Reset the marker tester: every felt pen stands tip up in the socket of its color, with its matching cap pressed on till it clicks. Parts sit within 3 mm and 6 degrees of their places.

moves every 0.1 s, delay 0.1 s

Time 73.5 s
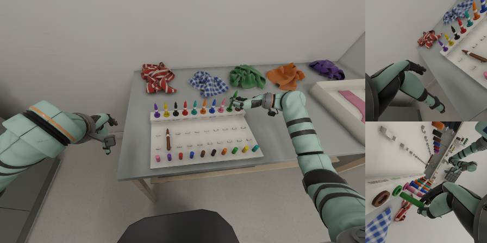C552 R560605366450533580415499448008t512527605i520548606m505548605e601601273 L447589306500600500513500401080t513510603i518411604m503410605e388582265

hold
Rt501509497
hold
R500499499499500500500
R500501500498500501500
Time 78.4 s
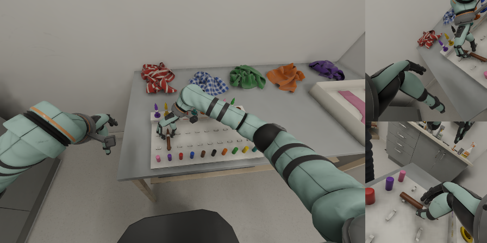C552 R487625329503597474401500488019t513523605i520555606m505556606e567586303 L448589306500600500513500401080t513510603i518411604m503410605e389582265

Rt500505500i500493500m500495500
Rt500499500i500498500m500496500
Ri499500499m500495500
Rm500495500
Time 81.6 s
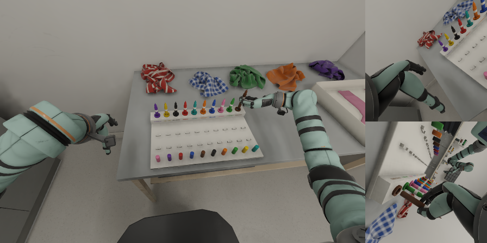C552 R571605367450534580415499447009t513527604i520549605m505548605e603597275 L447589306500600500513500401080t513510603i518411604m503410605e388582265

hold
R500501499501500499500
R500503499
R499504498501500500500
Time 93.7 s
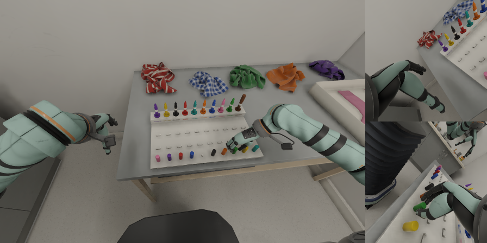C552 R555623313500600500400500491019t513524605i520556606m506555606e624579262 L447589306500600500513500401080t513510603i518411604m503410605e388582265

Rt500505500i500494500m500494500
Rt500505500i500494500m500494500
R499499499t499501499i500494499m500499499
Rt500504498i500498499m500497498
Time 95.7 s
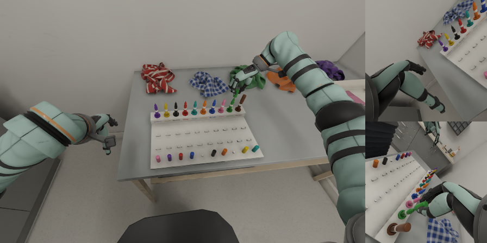C552 R560594367500600499400500492009t513528605i520549605m506549605e597562301 L447589306500600500513500401080t513510603i518411604m503410605e389582265

hold
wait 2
R500499499
R500499499
hold
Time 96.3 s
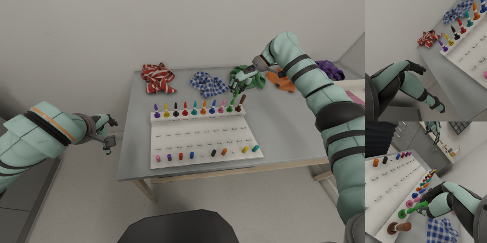C552 R560595367500600500400500492009t513528605i520549605m506549605e597562301 L447589306500600500513500401080t513510603i518411604m503410605e388583265

hold
R500507499t501506498i500497499m500497499
R500515499t500499500i500499500m500499500
R500516499i500501500m500501500
R500514499t500499500i500502500m500502500
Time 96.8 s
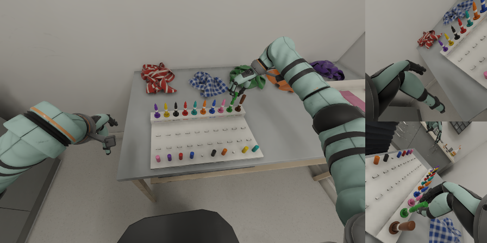C552 R560599367500600500400500492011t513526605i520549605m506550606e597564301 L447589306500600500513500401080t513510603i518411604m503410605e388583265

R500508498t500499500i500503500m500503500
R499499498t500498500i500503500m500503500
R499487498t500493500i500508500m500508500
R498477499
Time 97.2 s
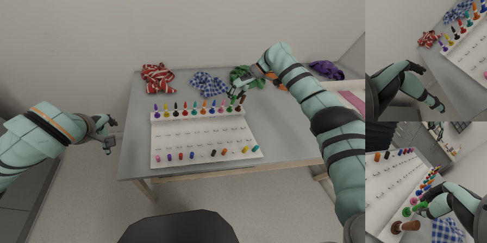C552 R560602367500600500400500492016t513525605i520553605m506553606e597566301 L447589306500600500513500401080t513510603i518411604m503410605e388582265

R488481499
R479492499500499500500
R484499499
R494502499
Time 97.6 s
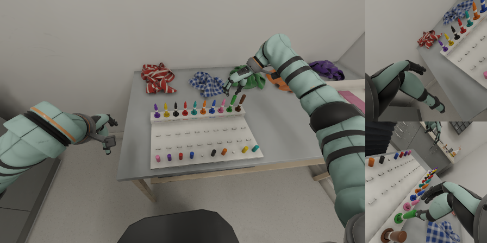C552 R555596367500600500400500491028t513519605i520559605m506560606e595563302 L447589306500600500513500401080t513510603i518411604m503410605e388583265

R500505499
R501507499
R501509499
R502511500t500499500
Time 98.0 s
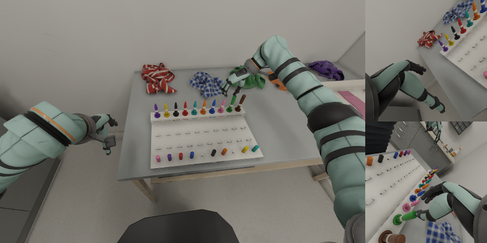C552 R554598368500600500400500491027t513520604i520559605m506560606e595564303 L447589306500600500513500401080t513510603i518411604m503410605e389583265

R502511500t500498500
hold
Rt500495501
Rt500495502
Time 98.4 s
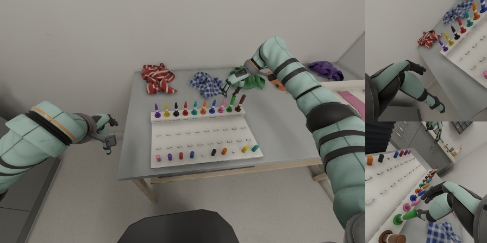C552 R554598368501600501400501491025t513522603i520559605m506560606e594564304 L448590307500600500513500401080t513510603i518411604m503410605e389583266

R502508500t500493502i500502500m499501499
R502500500t500492502
R502492499t500492502m500501500
R501487496
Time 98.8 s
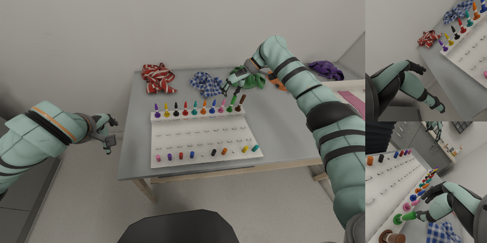C552 R554597368501600500400501491031t513517605i520561605m505560605e594564303 L448590306500600500513499401080t513510603i518411604m503410605e389583265

R498486491t501500500
R490489482t500503499
R481493476t500504499
R470498470
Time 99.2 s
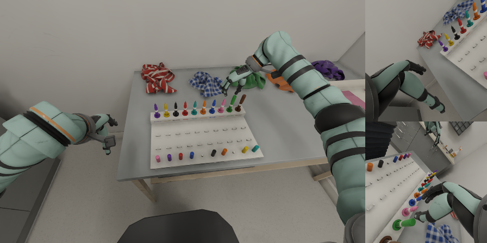C552 R551593362500600500400500491032t513516605i520561605m506561605e598563301 L447589306500600500513500401080t513510603i518411604m503410605e388582265

R460503465
R454508461
R451511459
R449513459e490521500
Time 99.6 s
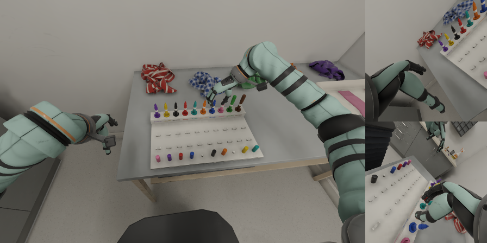C552 R534596347501600501400501491031t513518604i520561605m506561605e601567297 L447589306500600500513500401080t513510603i518411604m503410605e388582265

R449516459e485522501
R450517459e481521503
R450516459
R449517459
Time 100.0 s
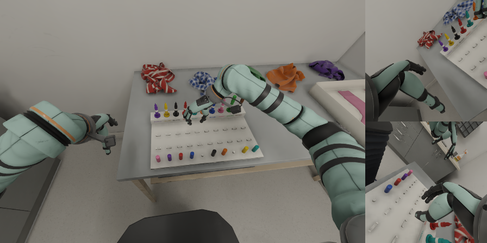C552 R512603330501600500400501491031t513518604i520561605m506561605e596576298 L447589306500600500513500401080t513510603i518411604m503410605e389582265

R450516460
R451516461
R454516463e464521501
R462514469e468520498
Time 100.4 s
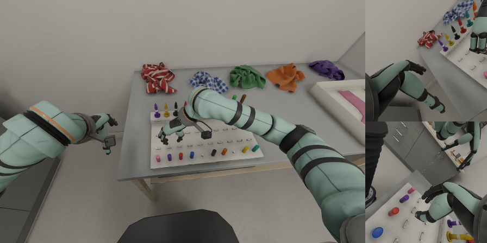C552 R490611313501600500400501491031t513518604i520561605m506561605e583583300 L448589306500600500513500401080t513510603i518411604m503410605e389582265

R472512477
R483509486
R491505493
R497501497
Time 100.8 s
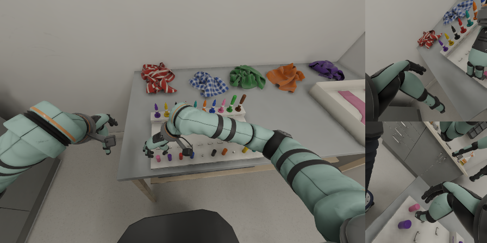C552 R480616304501600500400501491031t513518604i520561605m506561605e573590299 L448589306500600500513500401080t513510603i518411604m503410605e389582265

hold
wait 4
R502499499
hold
hold
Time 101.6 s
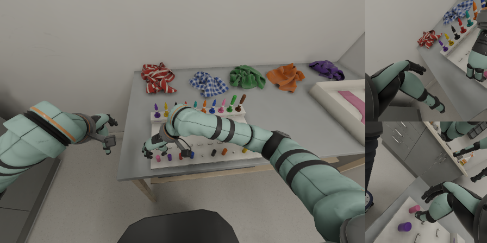C552 R479616304500600500400500491031t513518604i520561605m506561605e572590299 L448589306500600500513500401080t513510603i518411604m503410605e389582265

hold
R500508499t500504500i500495500m500495500
R500517499
R501516499t500504500i500495500m500494500
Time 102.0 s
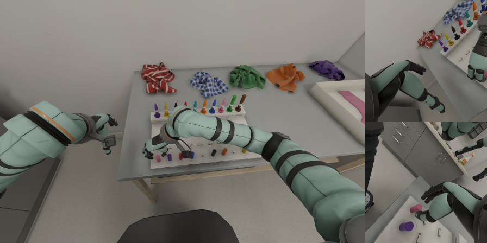C552 R479619304500600500400500491027t513519604i520559605m506559605e572591299 L448589306500600500513500401080t513510603i518411604m503410605e389582265

R501511499t500504500i500495500m500494500
R501506499t500504500i500495500m500494500
Rt500504500i500495500m500494500
Rt500504500i500495500m500494500
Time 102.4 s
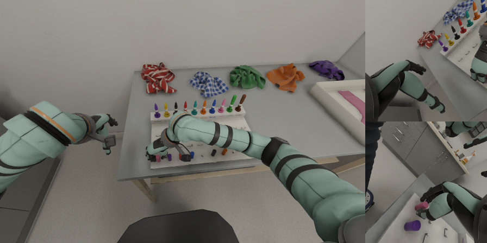C552 R479624304500600500400500491016t513524604i520553605m506551606e572594296 L448589306500600500513500401080t513510603i518411604m503410605e389582265

Rt500504500i500495500m500494500
Rt500499500i500495500m500499499
R501497499i499494500
R501491499t500504499i499499499m499496498
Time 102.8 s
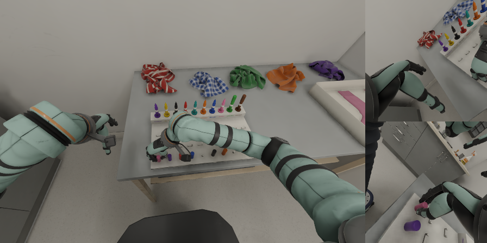C552 R479624304500600500400500491012t513524605i521548606m506549606e572594296 L448589306500600500513500401080t513510603i518411604m503410605e389582265

R501483501t501510498i499499499m499494499
R504476508t501512497i499499498
R509471516i499497499
R519471525t500508498m500495498e513482509
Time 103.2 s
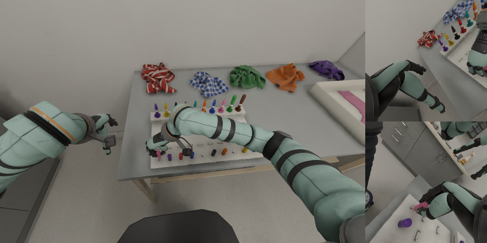C552 R480616307500600500400500491009t514526604i520548605m505548606e573590299 L448589306500600500513500401080t513510603i518411604m503410605e389582265

R529473531t499508498i499495499m500494497
R538475535i499495498
R544477537t499510497i499495498m500493497
R547480538t499511497i499495498
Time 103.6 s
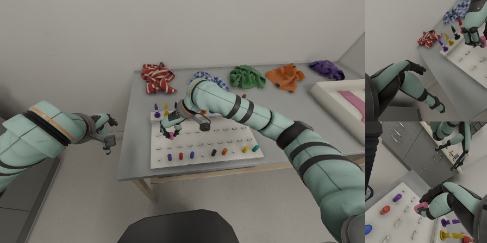C552 R494605321500600500400500491009t513526605i520547605m506547606e581581302 L448589306500600500513500401080t513510603i518411604m503410605e389582265

R548482538t500512497
R548484537e519487496
R547487537
R547490538
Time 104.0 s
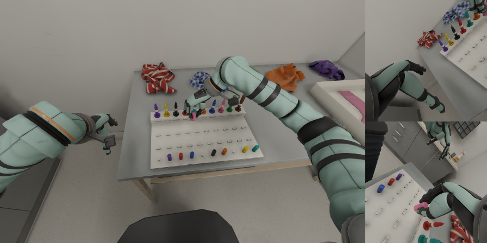C552 R515598338499600500400499491008t513526605i520547605m506547606e593574300 L447589306500600500513500401080t513510603i518411604m503410605e388582265

R547491538
R547493537
R546496535
R540497530
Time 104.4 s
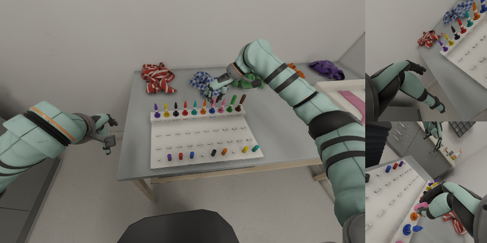C552 R536595355499600500400499491008t513526605i520547605m506547606e597568300 L447589306500600500513500401080t513510603i518411604m503410605e388582265

R533498524
R523499516
R513500509
R505500503
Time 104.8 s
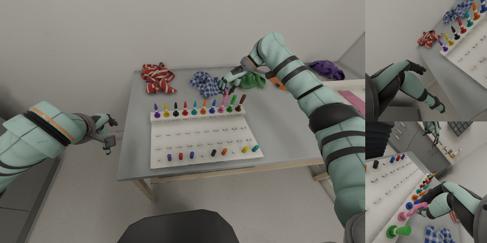C552 R549594365499600500400499491008t513526605i520547605m506547606e595564302 L447589306500600500513500401080t513510603i518411604m503410605e388582265

hold
hold
hold
R500498499
R500500499t499509497i500497499m499495497
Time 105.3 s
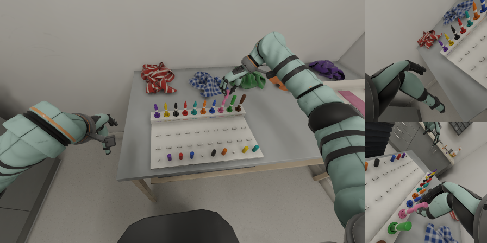C552 R549594365500600500400500491008t513526605i520547605m506547606e595564302 L447589306500600500513500401080t513510603i518411604m503410605e388582265

R498507500t500503499i500499499m500498499
R497513500t500499500i500501500m500501500
R498515500t500499500m500501500
R499514499t500498500i500502500m500502500
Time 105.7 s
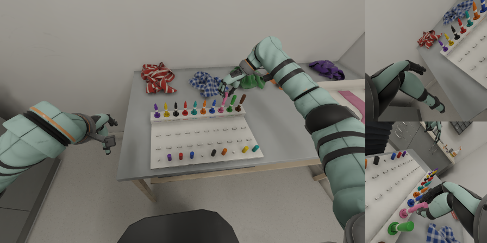C552 R549599366500600500400500491011t513525605i520548605m506549607e594565302 L447589306500600500513500401080t513510603i518411604m503410605e388582265

R500509499t500498500i500503500m500502500
R500500499t500495500i500507500m500507500
R500486498t500493500i500510500m500511499
R498477498t500496500
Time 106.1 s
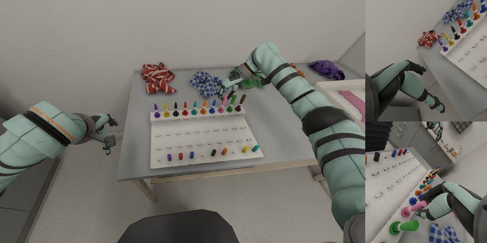C552 R549601366500600500400500491020t513521605i520553605m506553606e593567302 L447589306500600500513500401080t513510603i518411604m503410605e388582265

R489482498m499505499
R481491499
R485499499t500501500
R495503499
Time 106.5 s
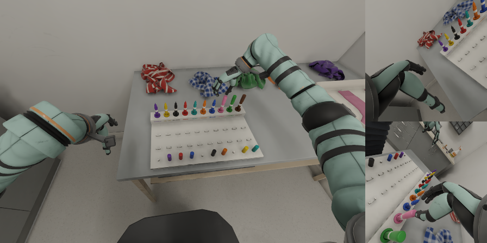C552 R543596366500600500400500491029t513518605i520560605m505560605e592565304 L447589306500600500513500401080t513510603i518411604m503410605e388582265

R500505499
R502507499
R502509499
R502510499
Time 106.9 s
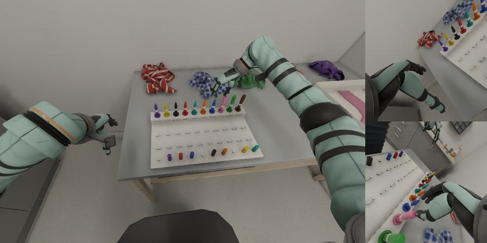C552 R543598366500600500400500491027t513521604i520560605m505560605e591566304 L447589306500600500513500401080t513510603i518411604m503410605e389582265

R502510500t500498500
Rt500496500
R502509500499501501500t500495501
R502509500
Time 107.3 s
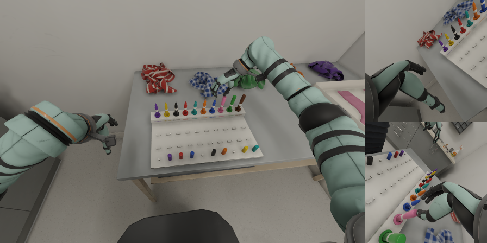C552 R543598367501600500400501491025t513522603i520560605m505560605e591566305 L448589306500600500513500401080t513510603i518411604m503410605e389583266

R502507500t500493502i500501500
R501500499t500492502
R501491498t500492502
R500486493t500494501
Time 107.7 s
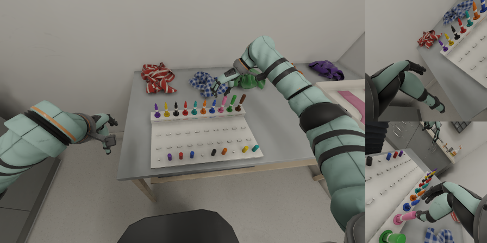C552 R543597366501600500400501492031t512517605i520561605m505560605e591565304 L448589306500600500513500401080t513510603i518411604m503410605e389583265

R497484484t501500500
R490490470t500503499
R482498459
R476508452t500503500
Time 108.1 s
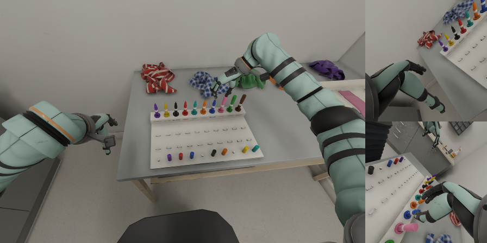C552 R540593357500600500400500492032t513516605i520561605m505560605e597565301 L447589306500600500513500401080t513510603i518411604m503410605e388582265

R471516449
R470522448
R469524447
R469524446e500525488
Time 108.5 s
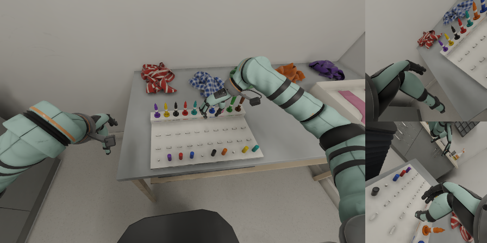C552 R528601335501600501400501492030t513518605i520561605m505560605e603572294 L447589306500600500513500401080t513510603i518411604m503410605e388582265

R470524447e496527489
R472524452e493525490
R475522459e491523492
R483517472
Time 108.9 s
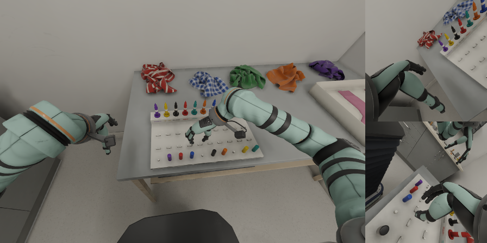C552 R515612314500600500400500492030t513518605i520561605m505560605e603583289 L447589306500600500513500401080t513510603i518411604m503410605e388582265

R491510484
R497504493
hold
hold
